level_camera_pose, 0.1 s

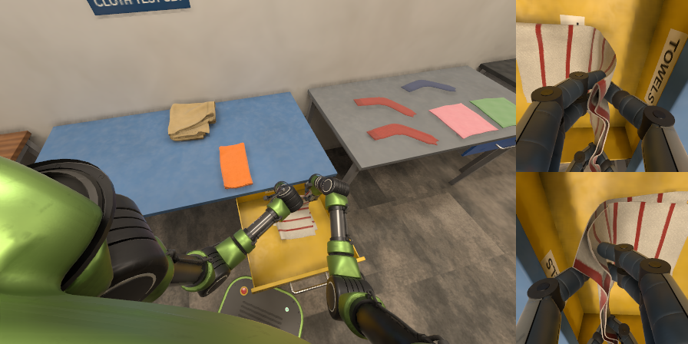R 238 836 445, -13 99 7, 24 10 -97, 0, tips 0 -7 146, 12 4 148, -12 5 147. L 111 835 414, 7 99 13, -24 -11 97, 0, tips 0 6 146, 12 -5 147, -12 -5 147. Base. Head 20 55. Camera 1633, 0 82 57, 100 0 0
R559709361487599507524510403000t500500500i500500500m500500500 L528709353507599513476489597000t500500500i500500500m500500500 B500500500 E500500

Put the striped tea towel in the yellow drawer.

R559713362487599509524512404000t500533478i500473483m500475485 L527712354507599515476487596000t500467478i500526485m500526485
